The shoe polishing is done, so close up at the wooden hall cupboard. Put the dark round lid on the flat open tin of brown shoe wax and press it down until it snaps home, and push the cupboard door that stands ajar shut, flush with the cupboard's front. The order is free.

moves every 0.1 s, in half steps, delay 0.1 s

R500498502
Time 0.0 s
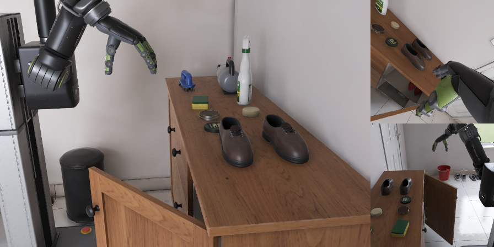C519 R467543471500600500599500512083t516498613i525600610m507602614r489602610l471598591e425503538

hold
Rr499492502l500498501
Rr498467499l501481506
Ri501500500r499446480l502457498
Rr500454457l503450477
Rr501477456l503465464
Rr501497471l501487469
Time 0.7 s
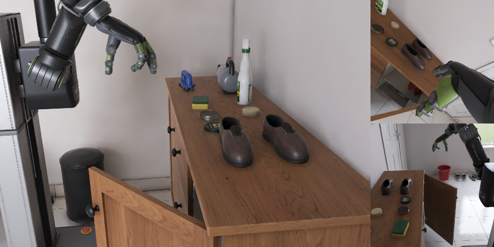C519 R467543471500600500599500512083t516498613i526600610m507602614r487550593l473557590e425503538

Rr500501489
Rr500500496l500500494
R494508500
R488522495500500498500
R475548488500500494500
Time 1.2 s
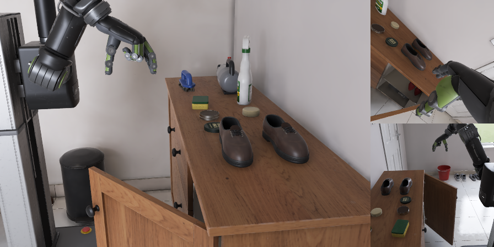C519 R466543471500600500599500512083t516498613i526600610m507602614r488546564l474543559e425503538

R463572480501500488500
R451592475501500484500e492494467
R448602473501500482500e491494451
R445606477501500480500e502502440
R445608481501500478500e502508426
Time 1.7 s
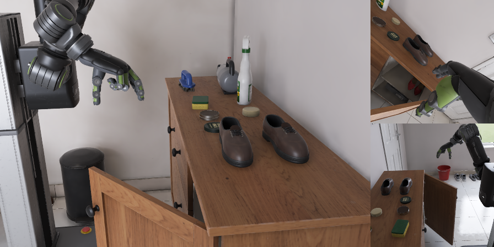C519 R458561465510599501599490512083t516498613i526600610m507602614r488546563l474543558e423501532

R443610485503500476500l500501500e509520412
R443610487501500476500e502528400
R440612490502500474500e503542390
R440610496502500474500e493552383
R440608500501500476500e477562382
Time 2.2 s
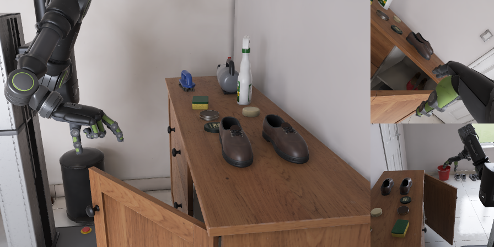C519 R445589461530595504595470511083t516498613i526600610m507602614r488546563l474544558e424506510

R442608503501500480500e467572386
R444606507501500482500e474588398
R445602509501500484500e473594412
R453592509501500490500
R463582510500500494500
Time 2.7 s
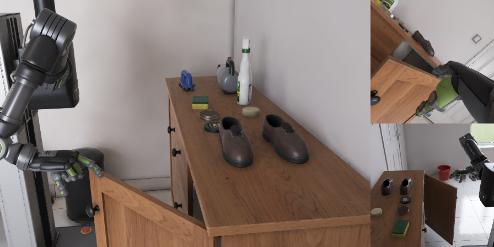C519 R430617462548588506587452510083t516498613i526600610m507602614r488546563l474544558e416530480

R477562511
R491538512
R503520510
R510510509498500500500e522516501
R512510507e552538507
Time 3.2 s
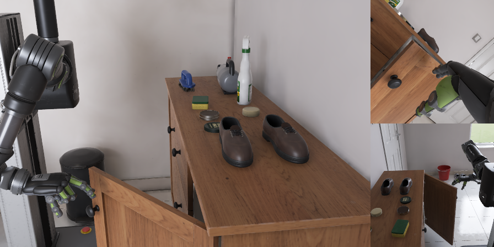C519 R426629464550587506586450510083t516498613i526600610m507602614r488546563l474544558e413537476

R507516512500500500500e569560512
R511522521e575570520
R518524531e570562528
R526518536e560544532
R530508536500502500500e548522531
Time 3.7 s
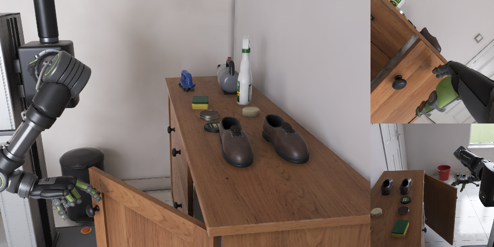C519 R429633467550586506586450510083t516498613i526600610m507602614r488546563l474544558e428549480

R532500536e540510530
R536500540e542502535
R543500547500502502500e542500541
R551498549e541490545
R559498554500504500500e541482549
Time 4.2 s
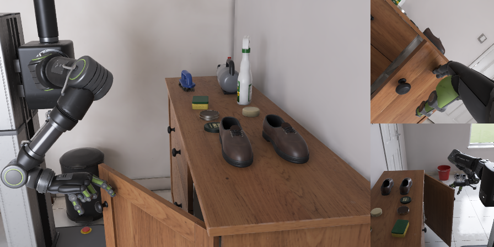C519 R437634476550587505586450509083t516498613i526600610m507602614r488546563l474544558e439552488

R567498554i500501500e535474548
R573498554500502500500e527464546
R575498551500502500500e521462543
R577498549500504500500e519464545
R577498545e517468547
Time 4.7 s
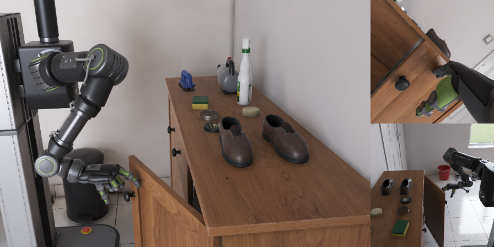C519 R454634489550587504586450507083t516498613i526600610m507602614r488546563l474544558e447545500

R574498538500504500500e512470541
R568498530
R561498524
R555498519500502500500
R547498517
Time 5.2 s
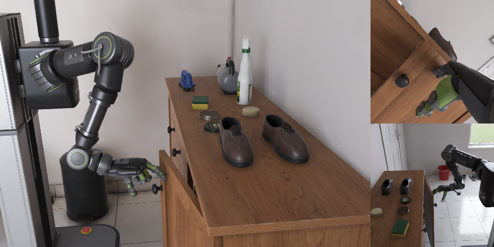C519 R473634498550587503587450504083t516498613i526599610m507602614r488546563l474544558e449537510

R543498515
R535498512498502498500
R531498510
R528498508500502500500
R526498508
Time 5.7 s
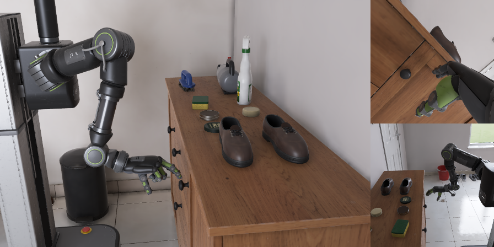C519 R481634501550586501586450503083t516498613i526599610m507602614r488546563l474544558e449535512

R516498505
hold
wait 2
R500498502
hold
R490490501
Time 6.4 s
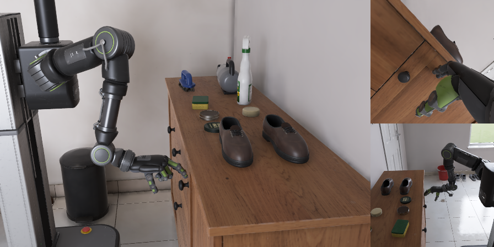C519 R485634502550587502587450502083t516498613i526599610m507602614r488546563l474544558e450535513

R478480499
R462460498
R452438495
R460412498498498502500
R478396499496494504500
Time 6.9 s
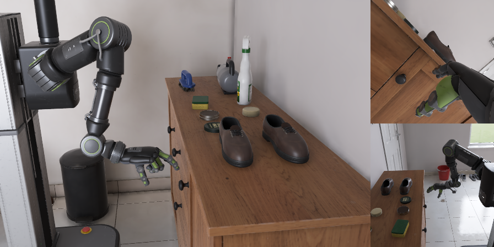C519 R478625501550587501587450502083t516498613i526599610m507602614r488546563l474544558e447529515

R496388502496488508500
R506386502493484512500
R517388511491482515500
R527390522489482515500
R542408543489482517500
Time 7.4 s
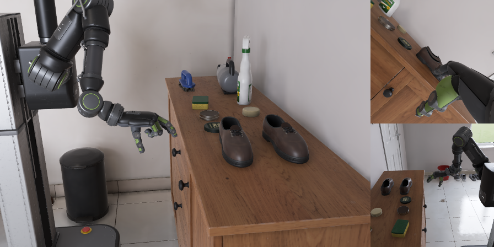C519 R478599502542591502590459515083t516498613i526599610m507602614r488546563l474544558e433508535

R559430560489480519500e437482578
R574462575489478519500e452484535
R579486581489476519500e468484496
R579504585489476519500e489488477
R581512587489476519500e511498477
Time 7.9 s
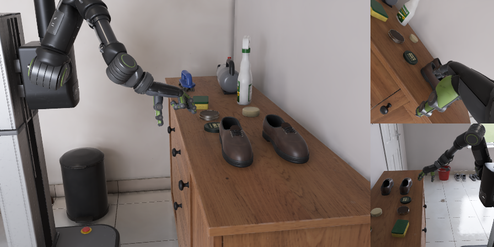C519 R495587519524597498590478537083t516498613i526599610m507602614r488546563l474544558e418502549

R581514587489476517500e529510484
R581516589489478517500e541518488
R579516587491480515500e547522491
R575516585493482514500e552530499
R566516574495486512500e548534501
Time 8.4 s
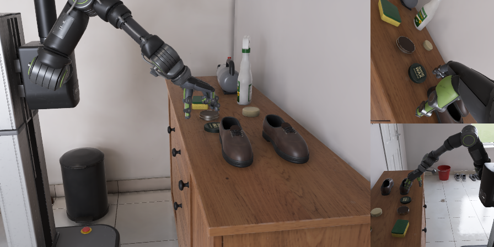C519 R513591538512599492585494552083t516498613i526599610m507602614r488546563l474544558e425504547

R556514563496490508500e542532499
R539510546498494504500e530524496
R526506532500496502500e522516497
R511502517500498502500e512510499
R504500508
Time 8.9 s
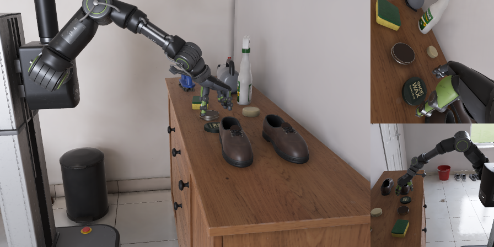C519 R524593550506599490581501558083t516498613i526599610m507602614r488546563l474544558e434511547

hold
hold
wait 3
R496496502
hold
hold
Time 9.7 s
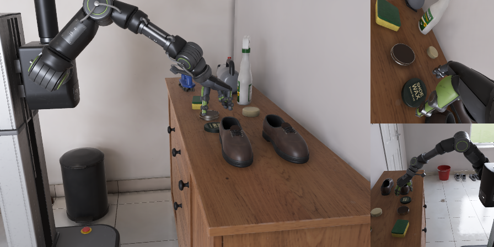C519 R524593550506599490581501558083t516498613i526599610m507602614r488546563l474544558e435512547

hold
R498510502
R498524502
R496544502
R496554502500500498500
R496554502
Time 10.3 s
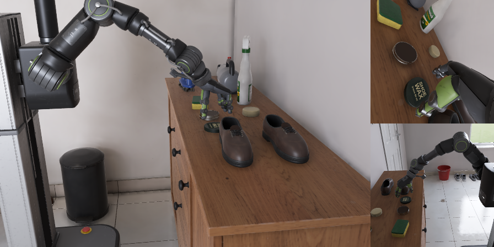C519 R524598551506599489581501558083t516498613i526599610m507602614r488546563l474544558e436513546

R498542502
R498528502
R500518502
hold
hold
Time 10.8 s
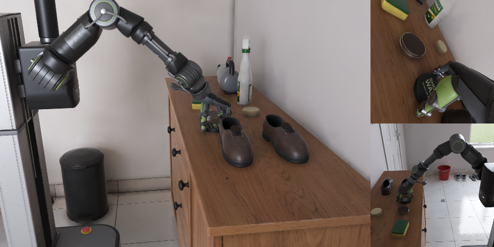C519 R523608551507599490581501558083t516498613i526599610m507602614r488546563l474544558e440515542

R498500500
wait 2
Rt500505500i500495501m500495500
hold
Rt500505500i500495501m500494500
R498500502t500505500i500494501m500494500
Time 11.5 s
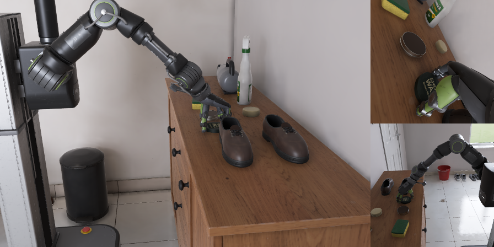C519 R523608551507599490581500558081t516500613i525594612m507600614r488546563l474544558e440516541

Rt500501500i500499500m500494500
Rm500494500
Rm500493501
Rm500493501
hold
hold
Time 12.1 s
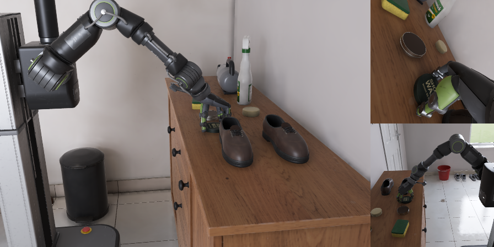C519 R523608551507599490581500559076t516499613i525590612m506593614r488546563l474544558e440516541

Rm500495500
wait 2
Rm500495500
hold
Rm500499500
Rt501518501i500492501m500494500r500500499l500500499
Rt502533499i500486501m500487499r500500498l500500498
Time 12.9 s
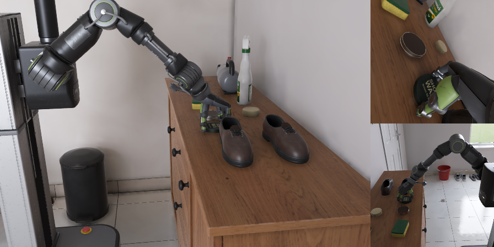C519 R523608551507599490581500559075t516499613i525590613m506590614r488546563l474544558e440515541

Rt503544495i499481501m500481498l501500498
Rr500500498l501500498
R498496502t504544494i498481500m500481497r500500498l501500498
R498484504t505544494r500500498
R497464512r500500498l500500498e484490529
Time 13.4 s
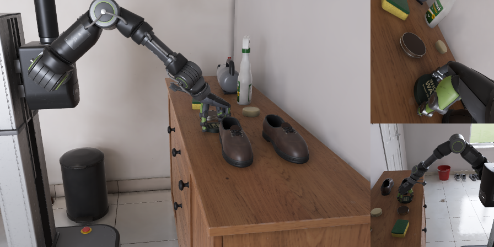C519 R523607551507599490581500558070t514500613i526587613m506587614r488546560l475544555e440515542

R497440524
R493430546t506545494r500500498l500500498
R490432570e464478534
R489452589e471484524
R488480599t506545494r500500498l500500498e483494519
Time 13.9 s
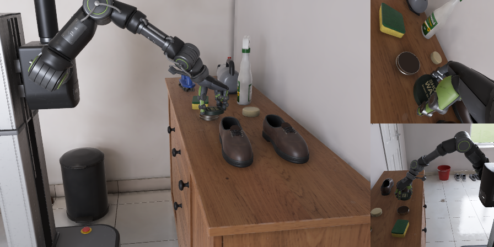C519 R522594561507599490581501558070t515500613i526587613m506587614r488546558l475544553e434511550

R488508593e497504520
R491524578e507510512
R495528554e512512505
R496526532e512512499
R497516516e510506497
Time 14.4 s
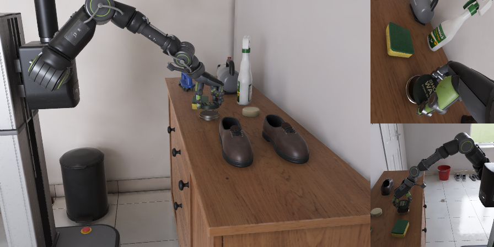C519 R520597580507599489581501558070t515500613i526587613m506587614r488546556l474544551e432512554

Rr500501499l500501500
hold
hold
R498500500
R500504500504500500500
R502508502506500502500
